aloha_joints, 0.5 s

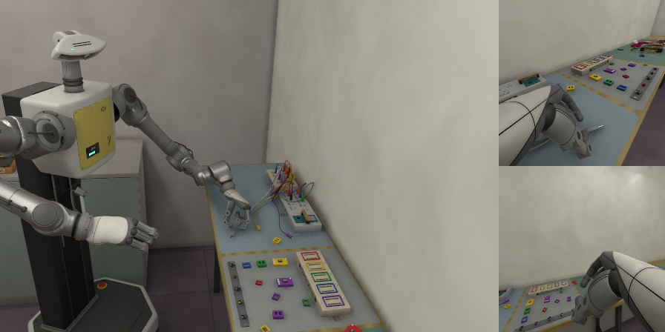R joints 26 115 -50 113 -118 -15 -99, 537 -419 281, 43 60 -67, 90 -22 38, 8, tips 17 33 122, 19 68 124, 7 46 80, -11 44 71. L joints 26 30 -40 108 25 -61 63, 631 70 22, -2 -49 -87, -100 4 0, 9, tips 17 -33 122, 18 -69 124, 7 -47 80, -11 -43 71. Torso joints 748. Base. Camera 967 -1196 901, -21 88 -42, 97 25 5
[0.445, 0.516, -0.704, 1.882, 0.443, -1.056, 1.099, 0.09, 0.017, -0.033, 0.122, 0.018, -0.069, 0.124, 0.007, -0.047, 0.080, -0.011, -0.043, 0.071, 0.458, 1.998, -0.881, 1.972, -2.064, -0.261, -1.724, 0.08, 0.017, 0.033, 0.122, 0.019, 0.068, 0.124, 0.007, 0.046, 0.080, -0.011, 0.044, 0.071, 0.748, 0.000, 0.000, 0.000]

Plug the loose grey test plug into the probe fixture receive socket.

[0.431, 0.464, -0.728, 1.832, 0.371, -1.032, 1.123, 0.09, 0.017, -0.033, 0.122, 0.018, -0.068, 0.124, 0.007, -0.047, 0.081, -0.011, -0.044, 0.071, 0.458, 1.997, -0.880, 1.972, -2.064, -0.260, -1.725, 0.08, 0.017, 0.033, 0.123, 0.019, 0.068, 0.124, 0.007, 0.047, 0.080, -0.011, 0.044, 0.071, 0.748, 0.000, 0.000, 0.000]
